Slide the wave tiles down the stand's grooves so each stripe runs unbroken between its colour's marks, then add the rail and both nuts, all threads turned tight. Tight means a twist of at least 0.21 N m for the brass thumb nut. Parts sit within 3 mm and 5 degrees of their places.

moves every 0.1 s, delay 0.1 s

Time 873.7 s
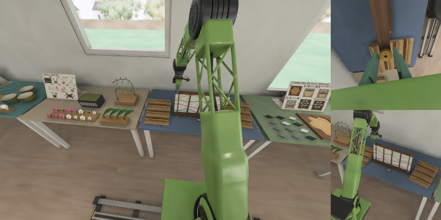C544 R527647458500600500510500400036e538510371

R500500500501458500500
R500500500501459500500
R500500500500459500500
R500500500500458500500
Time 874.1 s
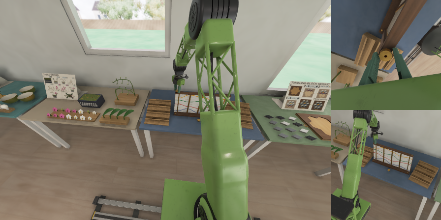C544 R527647458500600500566500425036e538510370

R500500500500458500500
R500500500500461500500
R500500500500469500500
R500500500500479500484
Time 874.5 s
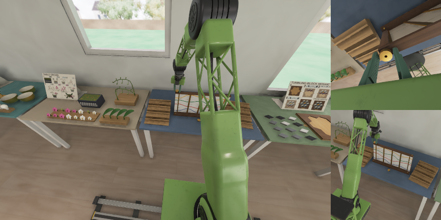C544 R527647458500600500597500475036e538510370

R500500500500489500500
R500501500500499500500
R500500500500516500500
R500500500500533500500
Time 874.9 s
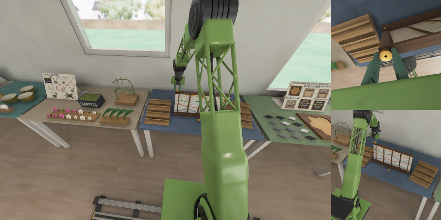C544 R527647458500600500599500485029e538510370

R500500500500540500500
R500500500500541500500
R500500500500542500500
R500500500500542500500
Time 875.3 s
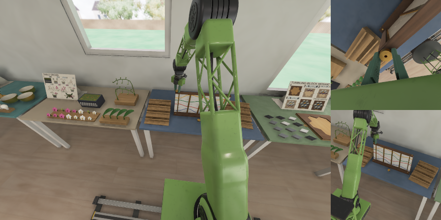C544 R527647458500600500574500433029e538510370

R500500500500541500500
R500500500500541500500
R500500500500542500500
R500500500500542500500
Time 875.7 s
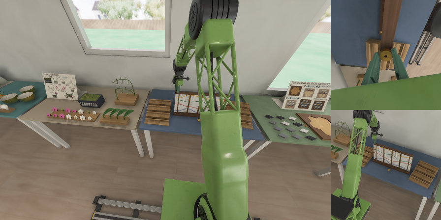C544 R527647458500600500521500402029e538510370

R500500500500541500500
R500500500500541500500
R500500500500542500500
R500500500500542500500
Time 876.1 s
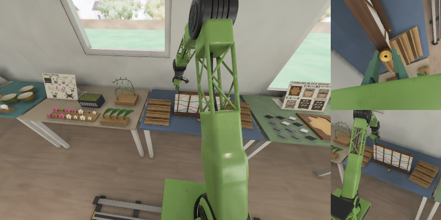C544 R527647458500600500459500409029e538510370

R500500500500541500500
R500500500500541500500
R500500500500542500500
R500500500500542500500
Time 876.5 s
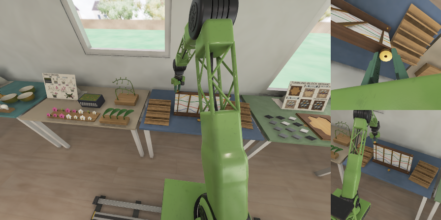C544 R527647458500600500414500450029e538510370

R500500500500541500500
R500500500500541500500
R500500500500542500500
R500500500500542500500
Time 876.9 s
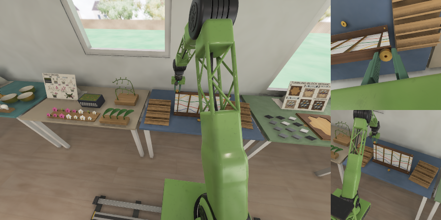C544 R527647458500600500400500510029e538510370

R500500500500541500500
R500500500500541500500
R500500500500542500500
R500500500500542500500
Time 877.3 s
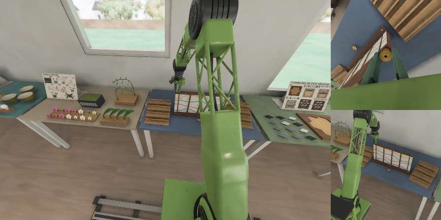C544 R527647458500600500425500566029e538510370

R500500500500541500500
R500500500500541500500
R500500500500542500500
R500500500500542500500
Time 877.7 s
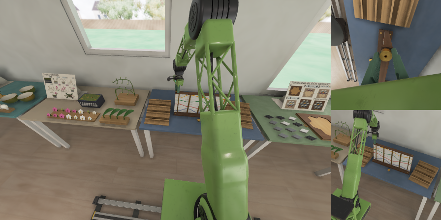C544 R527647458500600500478500597029e538510370

R500500500500541500500
R500500500500541500500
R500500500500542500500
R500500500500542500500
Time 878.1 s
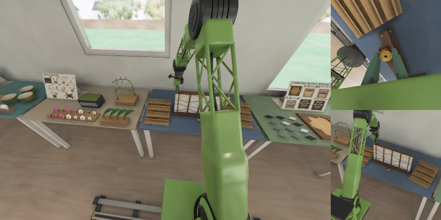C544 R527648458500600500539500592029e538510370

R500500500500541500500
R500500500500540500500
R500500500500532500500
R500500500500521500510
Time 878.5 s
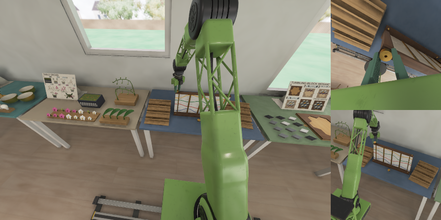C544 R527648458500600500584500554029e538510370

R500500500500511500507
R500500500500504500500
R500500500500501500500
hold
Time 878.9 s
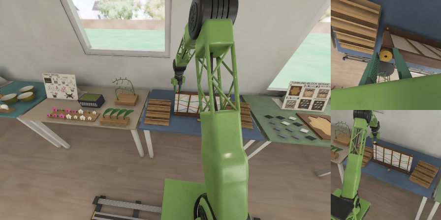C544 R527648458500600500591500541036e538510370

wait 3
R500500500500483500500
R500500500500465500500
R500500500500459500500
R500500500500459500500
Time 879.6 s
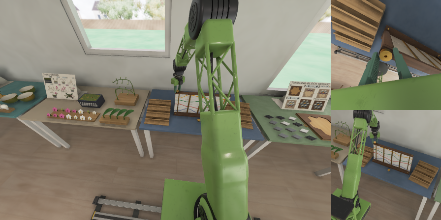C544 R527648458500600500578500563036e538510370

R500500500500458500500
R500500500500458500500
R500500500500459500500
R500500500500459500500
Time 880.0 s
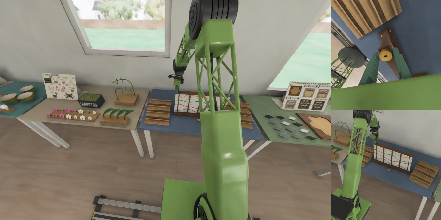C544 R527648458500600500526500596036e538510370

R500500500500459500500
R500500500500458500500
R500500500500458500500
R500500500500459500500
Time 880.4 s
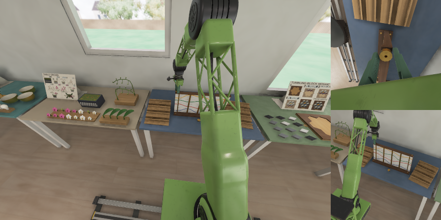C544 R527648458500600500465500594036e538510370

R500500500500459500500
R500500500500459500500
R500500500500458500500
R500500500499458500500
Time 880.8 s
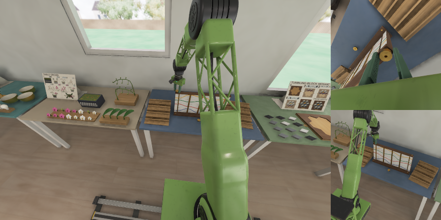C544 R527648458500600500417500556036e538510370

R500500500499459500500
R500500500500459500500
R500500500500459500500
R500500500500458500500
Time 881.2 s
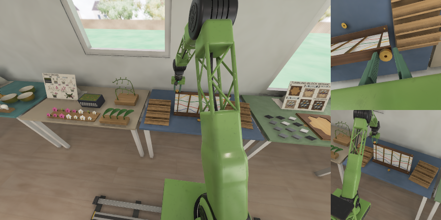C544 R527648458500600500400500497036e538510371

R500501500500458500500
R500500500500459500500
R500500500500459500500
R500500500500459500500
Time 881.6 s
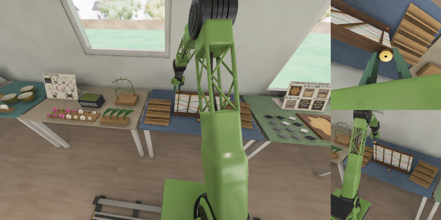C544 R527648458500600500421500439036e538510371

R500499500500459500500
R500500500500458500500
R500500500500458500500
R500500500500459500500
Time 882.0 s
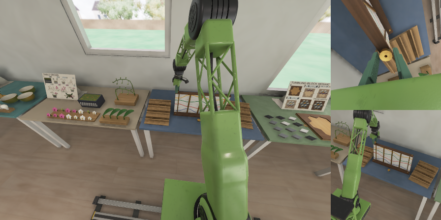C544 R527648458500600500472500404036e538510371

R500500500500459500500
R500500500500458500500
R500500500500458500500
R500500500500459500500
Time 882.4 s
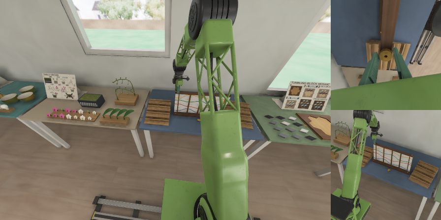C544 R527647458500600500533500406036e538510370

R500500500500459500500
R500500500500459500500
R500500500500459500500
R500500500500460500500
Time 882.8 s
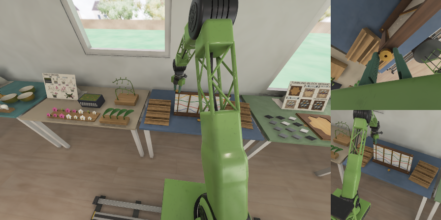C544 R527647458500600500582500443036e538510370

R500500500500468500500
R500500500500479500484
R500501500500489500500
R500500500500499500500
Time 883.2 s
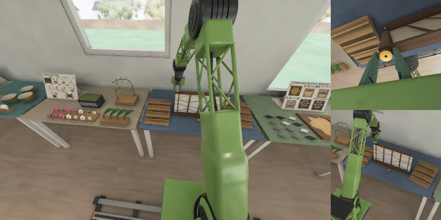C544 R527648458500600500599500486033e538510370

R500500500500516500500
R500500500500533500500
R500500500500540500500
R500500500500542500500
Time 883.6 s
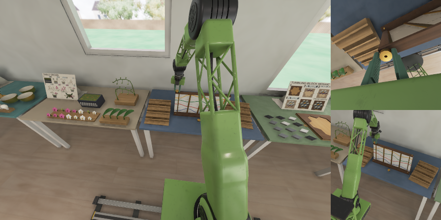C544 R527648458500600500594500466029e538510370

R500500500500542500500
R500500500500541500500
R500500500500541500500
R500500500500542500500
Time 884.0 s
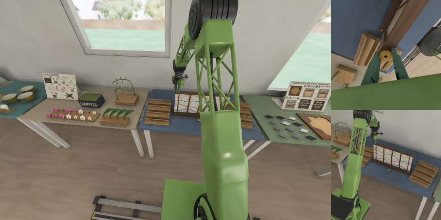C544 R527648458500600500556500417029e538510371

R500500500500542500500
R500500500500541500500
R500500500500541500500
R500500500500542500500
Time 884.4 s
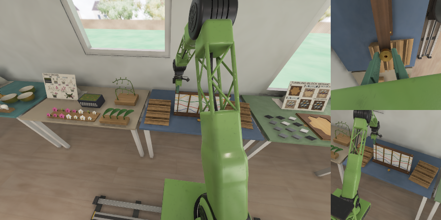C544 R527648458500600500497500400029e538510371

R500500500500542500500
R500500500500541500500
R500500500500541500500
R500500500500542500500
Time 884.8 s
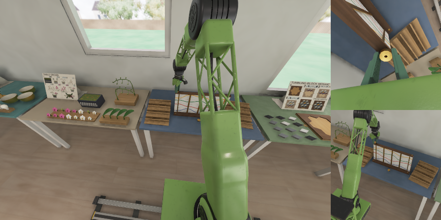C544 R527648458500600500439500421029e538510371

R500500500500542500500
R500500500500541500500
R500500500500541500500
R500500500500542500500
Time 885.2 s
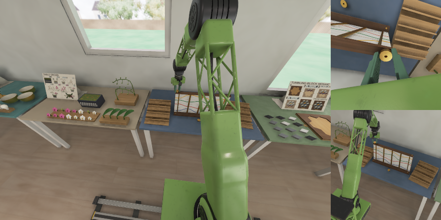C544 R527648458500600500404500471029e538510371

R500500500500542500500
R500500500500541500500
R500500500500541500500
R500500500500542500500
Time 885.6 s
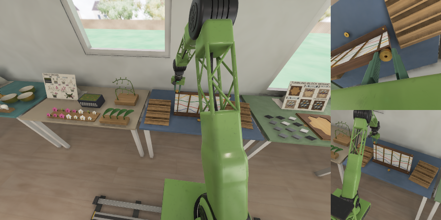C544 R527648458500600500405500532029e538510371

R500500500500542500500
R500500500500541500500
R500500500500541500500
R500500500500542500500
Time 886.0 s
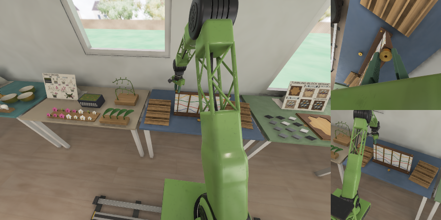C544 R527648458500600500442500582029e538510371

R500500500500542500500
R500500500500541500500
R500500500500541500500
R500500500499542500500
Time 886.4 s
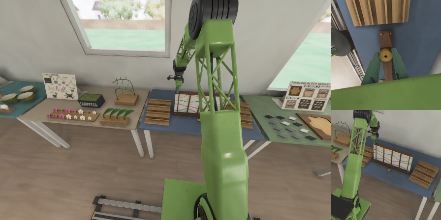C544 R527648458500600500501500600029e538510370

R500500500499542500500
R500500500500541500500
R500500500500541500500
R500500500500540500500
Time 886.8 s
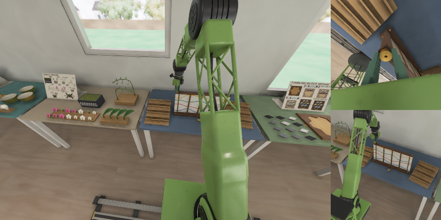C544 R527648458500600500559500581029e538510371

R500500500500532500500
R500500500500521500510
R500500500500511500507
R500500500500504500500
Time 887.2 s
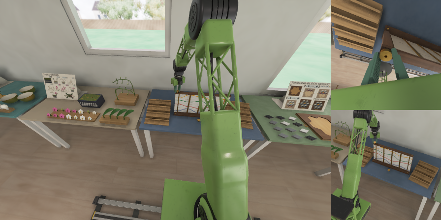C544 R527648458500600500589500545031e538510371

R500500500500501500500
hold
hold
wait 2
R500500500500483500500
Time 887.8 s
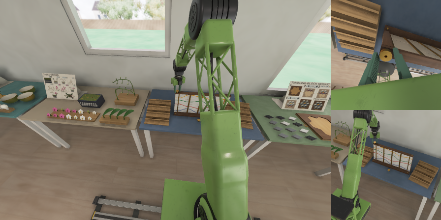C544 R527648458500600500591500541036e538510371

R500500500500467500500
R500500500500461500500
R500500500500460500500
R500500500500460500500
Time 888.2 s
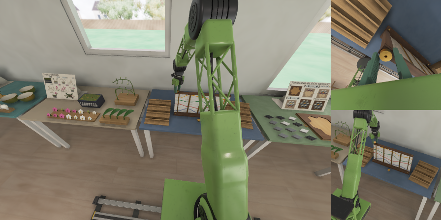C544 R527648458500600500563500578036e538510371

R500500500500460500500
R500500500500460500500
R500500500500461500500
R500500500500461500500
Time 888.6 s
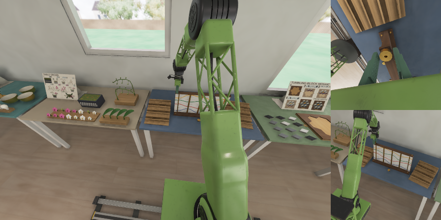C544 R527648458500600500508500600036e538510371

R500500500500460500500
R500500500500460500500
R500500500500460500500
R500500500500460500500
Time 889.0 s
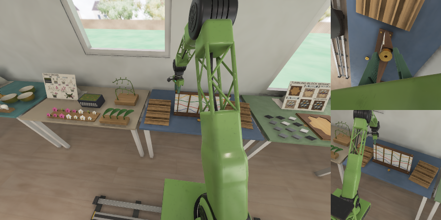C544 R527648458500600500450500587036e538510371

R500500500500460500500
R500500500500461500500
R500500500500461500500
R500500500500460500500
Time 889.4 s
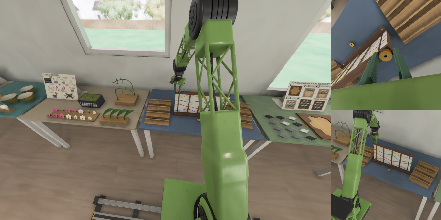C544 R527648458500600500410500544036e538510371

R500500500500460500500
R500500500500460500500
R500500500500460500500
R500500500500460500500
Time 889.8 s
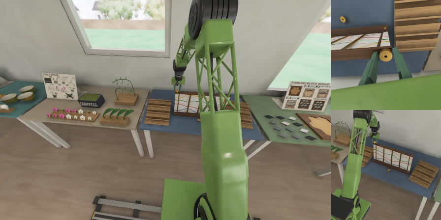C544 R527648458500600500401500485036e538510371

R500500500500461500500
R500500500500461500500
R500500500500460500500
R500500500500460500500
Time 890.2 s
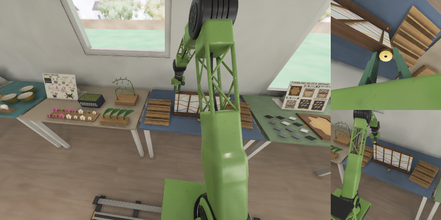C544 R527648458500600500427500432036e538510371

R500500500500460500500
R500500500500460500500
R500500500500460500500
R500500500500461500500
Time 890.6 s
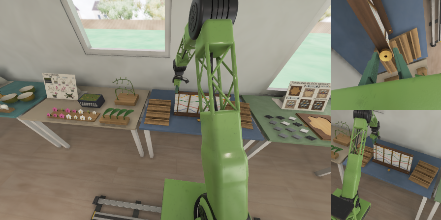C544 R527648458500600500478500402036e538510371

R500500500500461500500
R500500500500460500500
R500500500500460500500
R500500500500460500500
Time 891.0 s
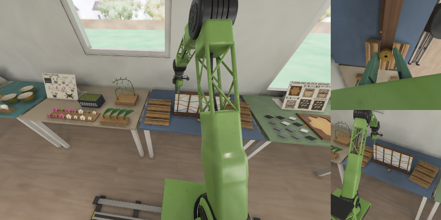C544 R527648458500600500537500407036e538510371

R500500500500460500500
R500500500500460500500
R500500500500462500500
R500500500500470500500
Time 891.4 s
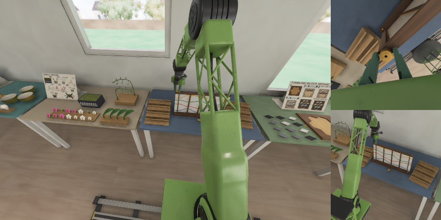C544 R527648458500600500583500444036e538510371

R500500500500479500483
R500500500500489500500
R500500500500496500500
hold
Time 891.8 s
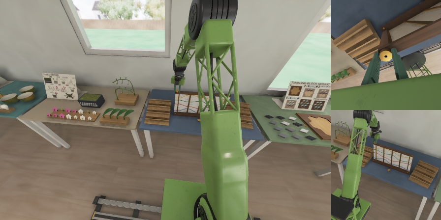C544 R527648458500600500595500468029e538510371

R500500500500503500500
R500500500500516500500
R500500500500531500500
R500500500500538500500
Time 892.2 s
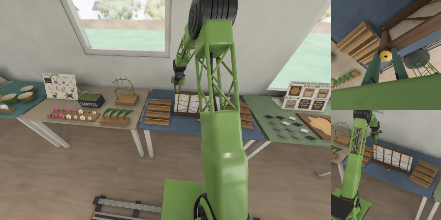C544 R527648458500600500588500453029e538510371

R500500500500538500500
R500500500500538500500
R500500500500539500500
R500500500500539500500
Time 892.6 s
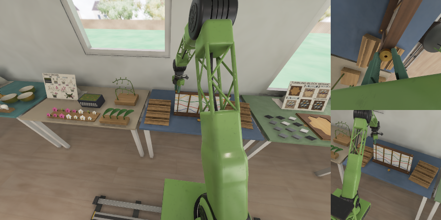C544 R527648458500600500548500413029e538510371

R500500500500538500500
R500500500500538500500
R500500500500539500500
R500500500500539500500
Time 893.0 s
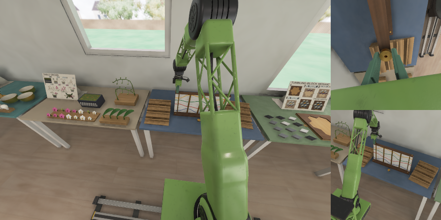C544 R527648458500600500493500400029e538510371

R500500500500539500500
R500500500500538500500
R500500500500538500500
R500500500500539500500
